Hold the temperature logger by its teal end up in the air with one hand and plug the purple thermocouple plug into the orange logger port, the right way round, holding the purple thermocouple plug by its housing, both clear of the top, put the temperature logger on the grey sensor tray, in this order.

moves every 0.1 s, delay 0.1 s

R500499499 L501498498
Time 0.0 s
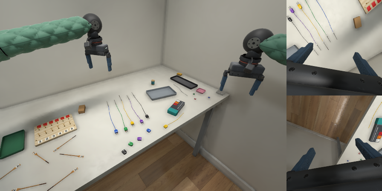C534 R608582381500600500406500533110e678544277 L444572425500600500406500533110e350534341

R493503502501501500500 L507503494500499500500
R480509507502502499500 L518511487500496500497
R468515512504502498500 L528518481500494500500
R460519515505503498492 L534523478500493500487
R457521516505504497500e477507534 L537525475500492500500e515500515
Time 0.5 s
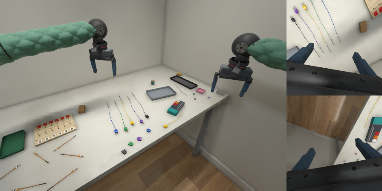C534 R598587386502600504406501535102e675545283 L452578419500600500404500527097e351535343

R456521516505504497494e475506534 L538526474500491500486e517498516
R457521516506504497500e474507534 L537525474500491500500
R458522516506504498494e474510532 L536526475500491500486
R457523516507504497500 L537528475500490499500
R459525516507505497494 L536530476500489499487
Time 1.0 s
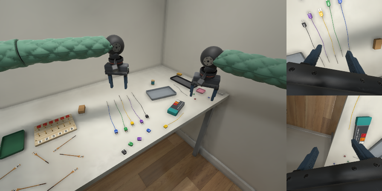C534 R575599395508599513410502543090e663548298 L472592406499600500401499510066e358535349

R459525516508505497500 L535529477500488500500
R461526515508506496500e467512531 L534530477500488500486
R463528514509507495500e467512529 L533531477500487499500e526506520
R466530514511508495500e467515527 L531533478500486499497e527506520
R474527511511507495500 L528533481501485500500
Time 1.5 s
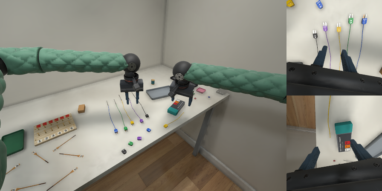C534 R554614404518595525415502553084e648553314 L490610394500600500401500487035e369538358

R485522507509505496497 L524536483501483500500
R493511503506503498497 L519530487500485499500
R498504500503502499497 L511521491500489500500
L505511496500493500500
hold
